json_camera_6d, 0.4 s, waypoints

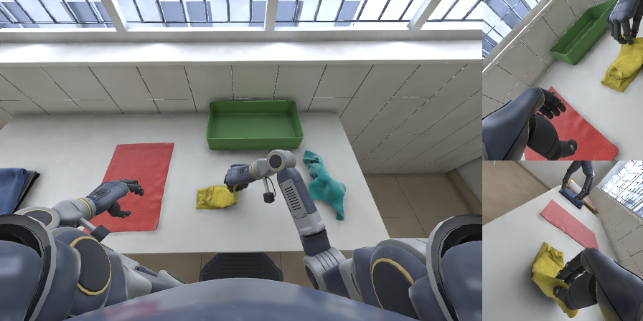R -25 107 675, -14 52 84, -99 -13 -9, 2, tips 16 36 124, 22 54 127, 3 53 126, -13 47 122, -28 49 110. L -341 133 562, 2 46 89, -30 85 -43, 52, tips 15 -13 124, 21 -80 125, 4 -80 125, -12 -81 122, -28 -83 109. Base. Head 0 58. Camera 1485, 0 -53 -85
{"right": {"position": [-0.025, 0.107, 0.675], "rotation": [-0.066, 0.846, -0.529, -0.988, -0.131, -0.086], "gripper": 0.002, "thumb": [0.016, 0.036, 0.124], "index": [0.022, 0.054, 0.127], "middle": [0.003, 0.053, 0.126], "ring": [-0.013, 0.047, 0.122], "little": [-0.028, 0.049, 0.110]}, "left": {"position": [-0.341, 0.133, 0.562], "rotation": [0.954, 0.256, -0.155, -0.298, 0.851, -0.432], "gripper": 0.052, "thumb": [0.015, -0.013, 0.124], "index": [0.021, -0.080, 0.125], "middle": [0.004, -0.080, 0.125], "ring": [-0.012, -0.081, 0.122], "little": [-0.028, -0.083, 0.109]}, "base": [0.000, 0.000, 0.000], "head": [0.000, 1.011]}

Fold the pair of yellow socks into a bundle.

{"right": {"position": [-0.058, 0.102, 0.664], "rotation": [-0.002, 0.850, -0.527, -0.998, 0.032, 0.056], "gripper": 0.000, "thumb": [0.019, 0.068, 0.109], "index": [0.019, 0.032, 0.117], "middle": [0.005, 0.042, 0.120], "ring": [-0.013, 0.047, 0.122], "little": [-0.028, 0.049, 0.110]}, "left": {"position": [-0.341, 0.133, 0.562], "rotation": [0.954, 0.255, -0.155, -0.298, 0.852, -0.431], "gripper": 0.052, "thumb": [0.015, -0.014, 0.124], "index": [0.021, -0.080, 0.125], "middle": [0.004, -0.081, 0.125], "ring": [-0.013, -0.081, 0.122], "little": [-0.028, -0.082, 0.110]}, "base": [0.000, 0.000, 0.000], "head": [0.001, 1.011]}
